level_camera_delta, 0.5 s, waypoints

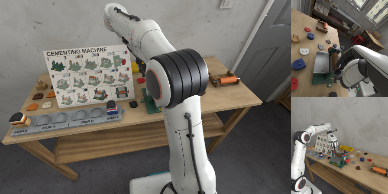R 15 424 572, 0 100 0, 95 0 -31, 28, tips 21 42 176, 34 90 178, 9 91 178, -14 57 94, -30 56 85. Base. Head -10 46. Camera 588, 0 72 70, 100 0 0

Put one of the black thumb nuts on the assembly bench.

R500500500500500500487t500503500i500490500m500491500r500500500l500500500 B500500500 E501500
